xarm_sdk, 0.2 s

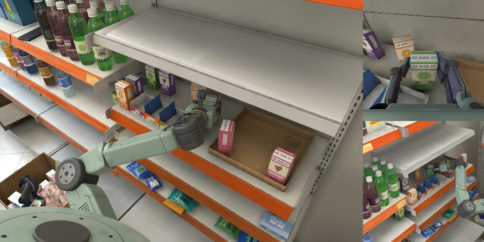R 792 -83 853, 95 -9 -29, -9 -100 0, 56. Base. Camera 70 -172 1417, 72 19 -67, 22 -97 -4
arm.set_servo_cartesian([791.6, -83.4, 853.2, -179.8, -72.9, -5.4])
arm.set_gripper_position(395)
base.move(0.0, 0.0, 0.0)

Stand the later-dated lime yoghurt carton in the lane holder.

arm.set_servo_cartesian([791.5, -83.4, 853.2, -179.8, -72.9, -5.4])
arm.set_gripper_position(349)
base.move(-0.1, 0.0, 0.0)
